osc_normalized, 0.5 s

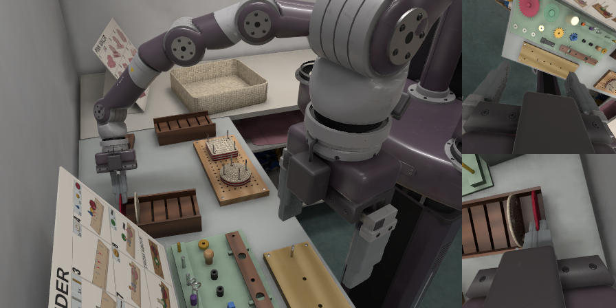R 530 -364 82, 17 49 -86, 95 -32 0, 4. L 429 198 419, 0 0 -100, 0 -100 0, 94. Base. Camera 651 378 718, -42 -70 -58, -86 51 1

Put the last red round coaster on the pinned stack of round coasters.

[-0.001, 0.002, 0.291, 0.000, 0.000, 0.000, 1.00, 0.002, -0.001, -0.001, 0.000, 0.000, 0.000, -1.00, 0.000, 0.000, 0.000]
